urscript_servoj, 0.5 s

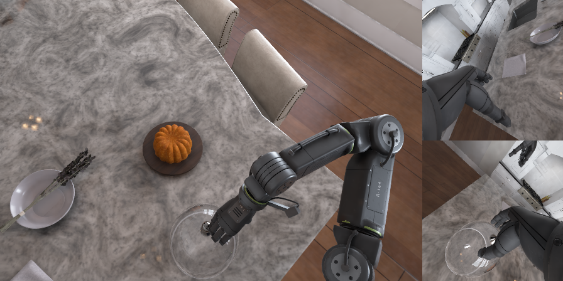R joints 59 115 -37 137 125 -61 -13, 312 -305 266, -1 0 -100, 76 65 0, 60, tips 13 3 105, 18 75 105, 3 76 105, -10 76 102, -23 77 91. L joints 140 9 -115 86 105 -69 71, 525 -34 358, 0 0 -100, -100 0 0, 81, tips 13 10 103, 18 -89 104, 3 -90 105, -11 -90 102, -24 -88 86. Torso joints 777. Camera 407 -148 1009, -5 -47 -88, -100 0 6
servoj([1.0327, 2.0152, -0.6404, 2.3939, 2.1815, -1.0619, -0.2227]) # right
rq_move(67) # right
set_thumb([0.013, 0.003, 0.105]) # right
set_index([0.018, 0.075, 0.105]) # right
set_middle([0.003, 0.076, 0.105]) # right
set_ring([-0.010, 0.076, 0.102]) # right
set_little([-0.023, 0.077, 0.091]) # right
servoj([2.4442, 0.1544, -2.0011, 1.5008, 1.8407, -1.2052, 1.2466]) # left
rq_move(0) # left
set_thumb([0.013, 0.010, 0.103]) # left
set_index([0.018, -0.089, 0.104]) # left
set_middle([0.003, -0.090, 0.105]) # left
set_ring([-0.011, -0.090, 0.102]) # left
set_little([-0.024, -0.088, 0.086]) # left
set_torso([0.777])

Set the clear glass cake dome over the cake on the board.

servoj([0.7078, 1.9339, -0.3089, 2.3240, 1.8978, -1.0543, 0.2833]) # right
rq_move(66) # right
set_thumb([0.013, 0.004, 0.105]) # right
set_middle([0.003, 0.075, 0.105]) # right
set_ring([-0.010, 0.075, 0.102]) # right
set_little([-0.023, 0.078, 0.091]) # right
servoj([2.4451, 0.1550, -2.0005, 1.5017, 1.8413, -1.2056, 1.2469]) # left
